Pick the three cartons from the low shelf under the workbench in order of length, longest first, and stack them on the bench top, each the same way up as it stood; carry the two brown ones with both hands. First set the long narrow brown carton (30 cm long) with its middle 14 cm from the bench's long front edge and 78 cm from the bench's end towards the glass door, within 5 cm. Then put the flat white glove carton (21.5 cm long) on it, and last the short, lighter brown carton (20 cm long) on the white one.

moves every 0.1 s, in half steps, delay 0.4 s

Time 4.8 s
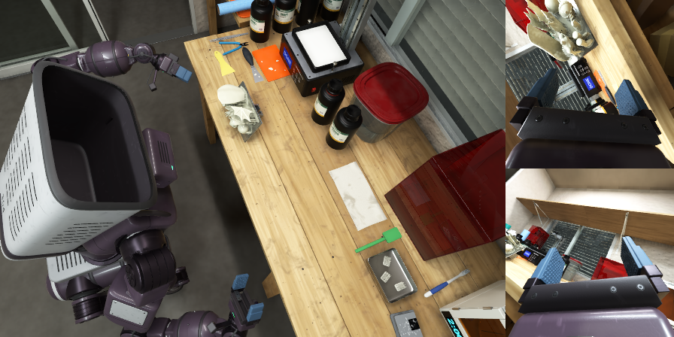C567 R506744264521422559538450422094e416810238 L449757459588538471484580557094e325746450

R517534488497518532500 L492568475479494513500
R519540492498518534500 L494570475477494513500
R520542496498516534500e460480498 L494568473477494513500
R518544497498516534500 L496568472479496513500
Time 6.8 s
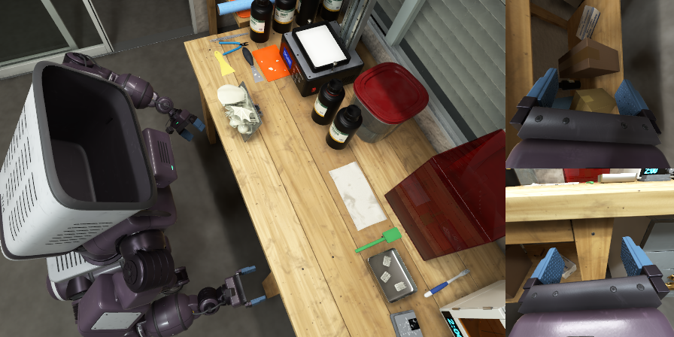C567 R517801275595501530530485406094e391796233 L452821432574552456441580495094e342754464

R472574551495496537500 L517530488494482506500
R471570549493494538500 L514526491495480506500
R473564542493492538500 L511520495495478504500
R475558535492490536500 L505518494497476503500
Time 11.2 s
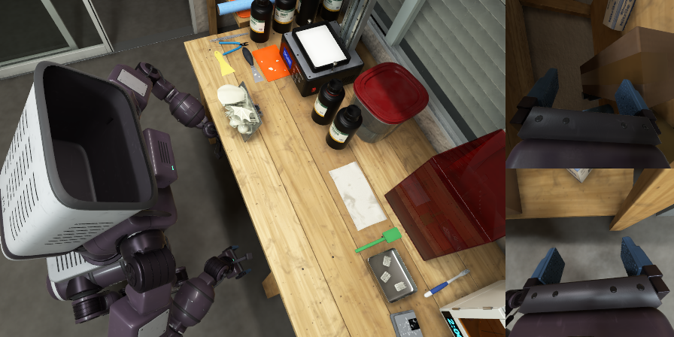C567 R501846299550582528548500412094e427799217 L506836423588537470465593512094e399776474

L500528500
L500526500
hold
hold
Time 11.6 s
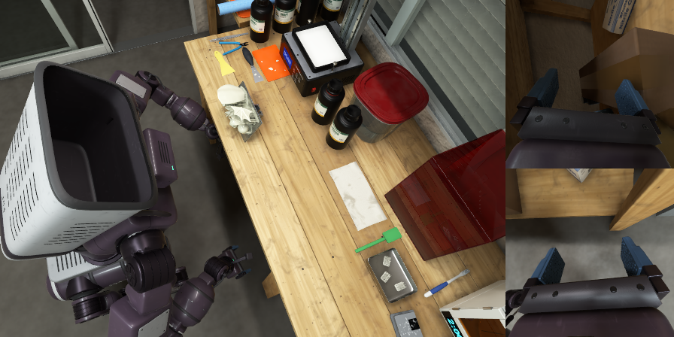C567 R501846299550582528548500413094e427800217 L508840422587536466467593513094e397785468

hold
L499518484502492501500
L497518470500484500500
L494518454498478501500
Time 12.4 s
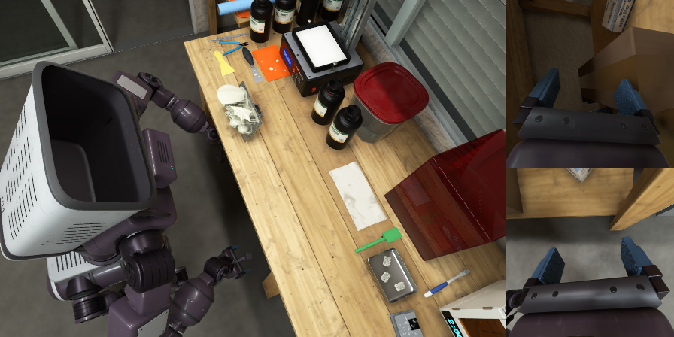C567 R501846299550582528548500413094e427799217 L508841421589535471467594512090e399785468

L489520438497474503500
L488520439497474503500
L488520439497474503500
L492520440497474503500
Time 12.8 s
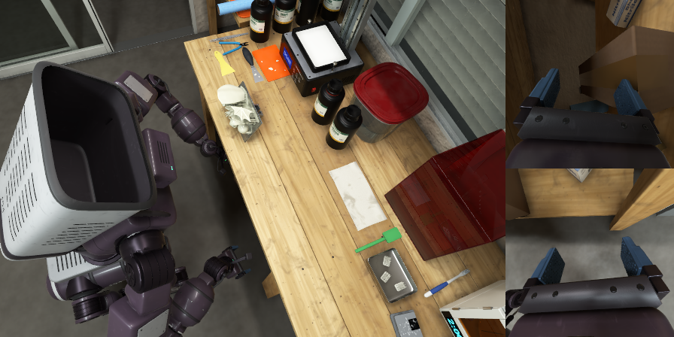C567 R501846299550582528548500413094e427799217 L507841411593534489466594506090e405787466

L497520442497474503500e512556429
L502518445497472503500e518552428
L507518448497472503500
L509518449497474503500
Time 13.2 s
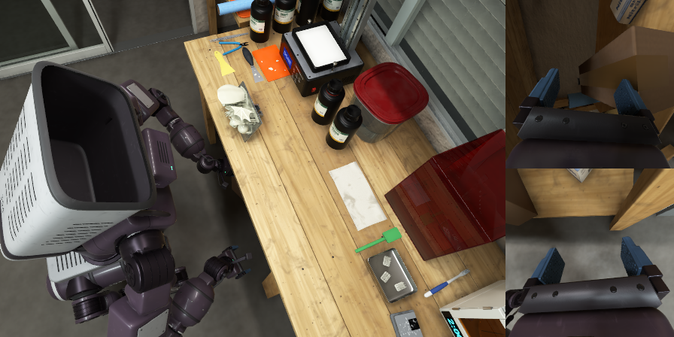C567 R501846299550582528548500413094e427799217 L505841400594534508466594499090e405799455

L509518449497474503500
L508518450497474503500
R502502501 L508518450497472503500
R511504507502500501500 L512518450498472501500
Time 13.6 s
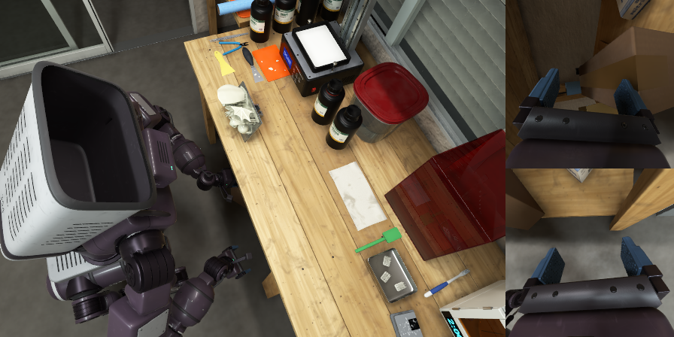C567 R501846299550582528548500413094e427799217 L505842389590534526467594491091e408809441

R522506512507500504500 L516518451498474501500
R536510520511500509500 L519518454496474501500e539514421
R546514526514500510500 L520518456497474503500e553504434
R551514530516500512500 L524518457497474503500e561498439
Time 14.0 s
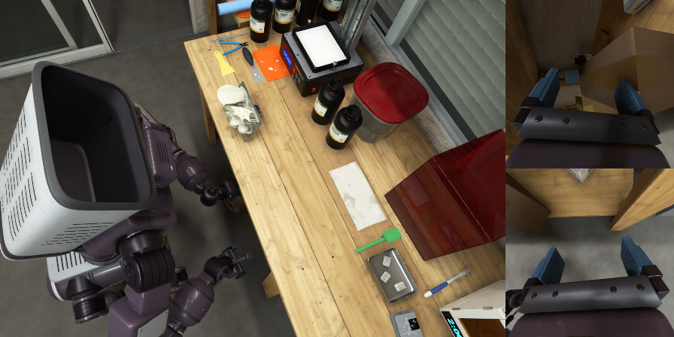C567 R501846299550582528548500413094e427799217 L507842380583535544469594484091e411817424

R553514530516498512500 L525518459496474501500e555496433
R556514533517498514500 L528516460498476501500e547494427
R561516536519498515500 L532516461498476501500
R564516539521498514500 L537516464496476501500e540488419
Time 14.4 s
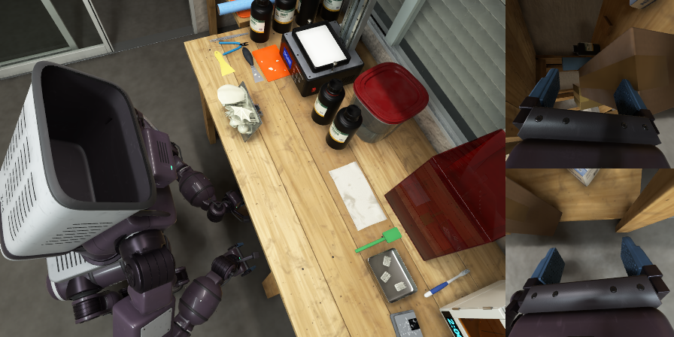C567 R508848303547582534548509413094e434802219 L510842371572535560473594478090e419820407

R566518538521498514500 L538514465496478501500e541482421
R559516534519498513500 L535504470498482501500
R548512527514500512500 L528492481498486499500
R526508517 L506482513e498500492
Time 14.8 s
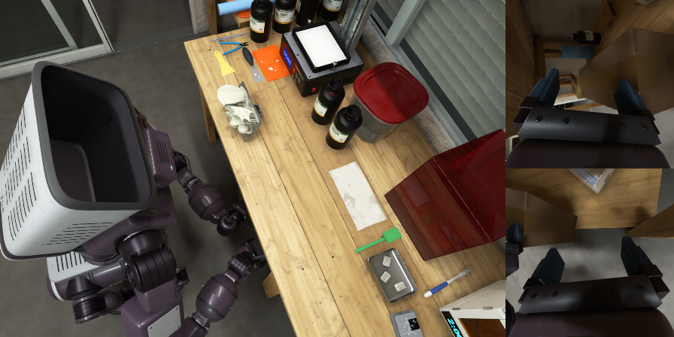C567 R519850310539581545547524415094e448804222 L515842363559535573478594474091e429819393

R511504509502500501500 L485474546e471516536
R500506506 L464484580500500500500e459522577
R500510508 L457498597e460518600
R500510508 L453506606e453512604
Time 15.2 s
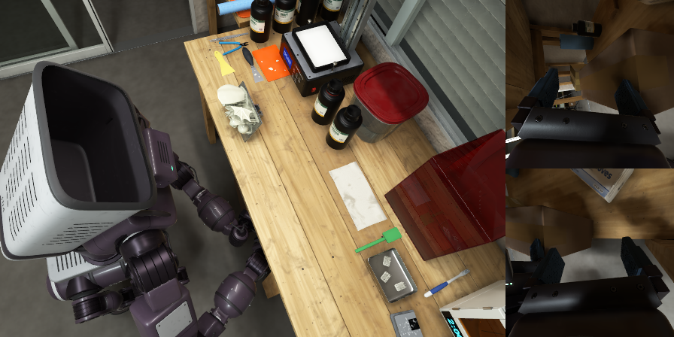C567 R531854317531577555545540420094e461805226 L522841357548535581481594470093e437815379

R500508508 L451506607e441510593
R500510508 L453506604e430508578
R500510508 L453506604
R500508508 L453504606
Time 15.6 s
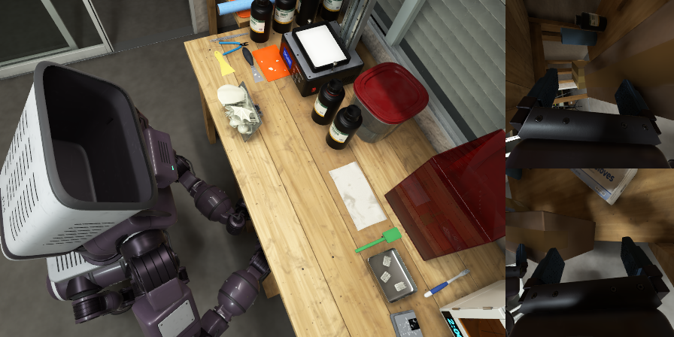C567 R533854319530577556545541420094e463806228 L516838371547536581482593469094e430819392

R500508508 L453506606
R500510508 L453506604
R502508508 L453506604501500502500e437476580
R500508508 L453506606e439470579
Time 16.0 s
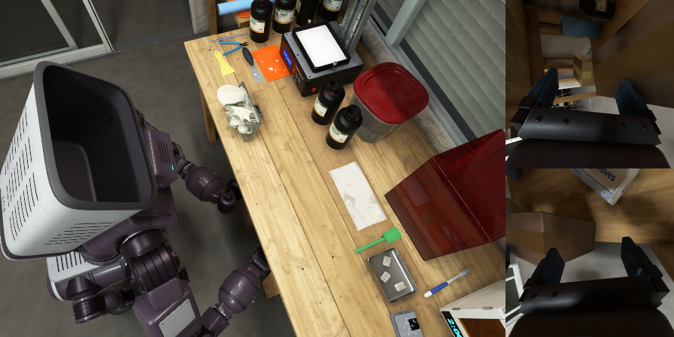C567 R534856320530577556545541420094e463807230 L507838394547536581482593469094e417820410

R500508508 L454504604e441466573
R500508508 L459504590e445466559
R502506506 L468504573e458470546
R501506504 L481502541
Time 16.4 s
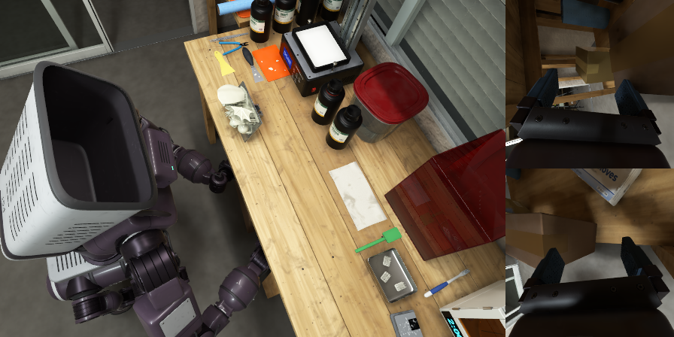C567 R534857322530577556545541420094e464808232 L497839416547536581482593469094e403817426

L492502515
hold
hold
hold
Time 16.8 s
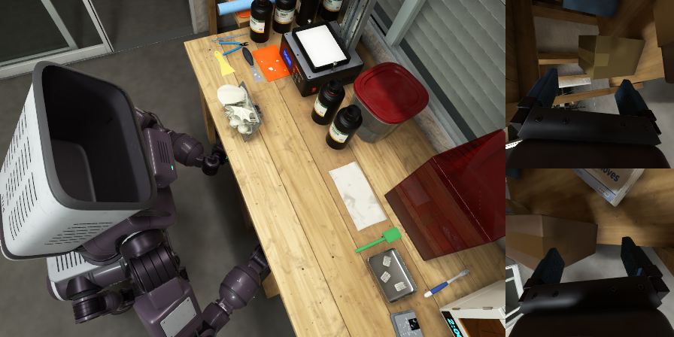C567 R534859324530577556545541420094e464809234 L489840435547536581482593470094e392810440

hold
hold
R499502498 L501502498
hold
hold
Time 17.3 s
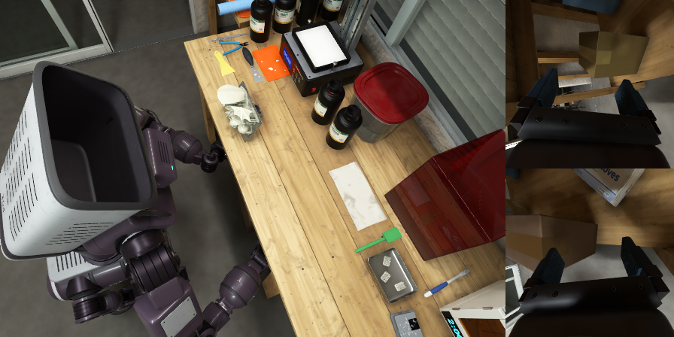C567 R534859324530577556545541420094e464809234 L488840437547535581482593470094e391809441

hold
R499502502 L504506499489498497500
R499504504 L506514500477496494500
R498506507 L509522501470496492500
R498506507 L511526503466496492500
R498508507 L513526502462496493500
